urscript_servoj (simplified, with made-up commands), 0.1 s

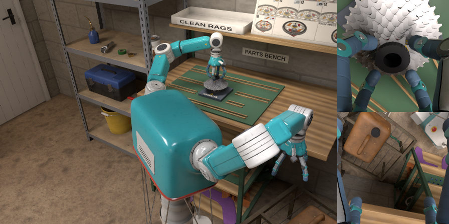R joints 21 140 -7 127 -42 73 115, 294 -383 1002, 0 0 -100, 0 100 0, 126, tips 0 -73 123, 72 0 123, 0 72 123, -72 0 123. L joints 88 79 -62 93 -77 103 -103, 477 383 982, -1 0 -100, -76 -65 1, 51, tips 0 32 123, 32 0 123, 0 -32 123, -32 0 123. Torso joints 325. Base. Camera -417 -983 1824, 33 77 -55, 90 -44 -7
right: servoj([0.3702, 2.4402, -0.1192, 2.2171, -0.7339, 1.2747, 2.0120])
right: rq_move(0)
right: set_thumb([0.000, -0.073, 0.123])
right: set_index([0.072, 0.000, 0.123])
right: set_middle([0.000, 0.072, 0.123])
right: set_ring([-0.072, 0.000, 0.123])
left: servoj([1.5321, 1.3778, -1.0875, 1.6319, -1.3419, 1.7904, -1.7955])
left: rq_move(153)
left: set_thumb([0.000, 0.032, 0.123])
left: set_index([0.032, 0.000, 0.123])
left: set_middle([0.000, -0.032, 0.123])
left: set_ring([-0.032, 0.000, 0.123])
set_torso([0.325])
set_base([0.000, 0.000, 0.0000])

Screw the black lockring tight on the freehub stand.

left: servoj([1.5393, 1.3837, -1.1007, 1.6346, -1.3346, 1.7809, -1.3353])
left: rq_move(152)
left: set_index([0.033, 0.000, 0.123])
set_base([0.000, 0.000, -0.0001])
